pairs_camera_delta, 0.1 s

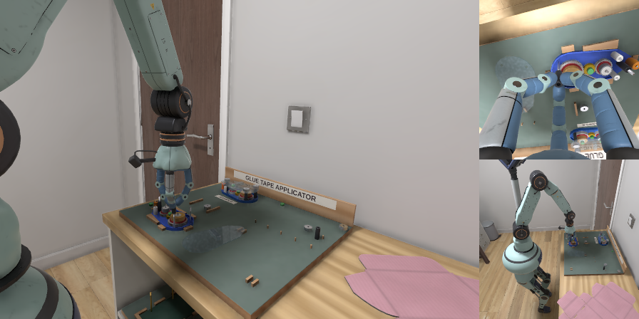R -171 108 656, -5 97 22, -8 -23 97, 6, tips 0 -12 146, 9 5 146, -10 6 146. Base. Camera 357, 4 -97 -23

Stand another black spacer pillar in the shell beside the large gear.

position x=+0 y=+5 z=+1 grip=-6 thumb thumb_x=+0 thumb_y=+9 thumb_z=-5 index index_x=-12 index_y=-7 index_z=-7 middle middle_x=+12 middle_y=-7 middle_z=-7 | base forward=+0 left=+0 turn_left=+0.0
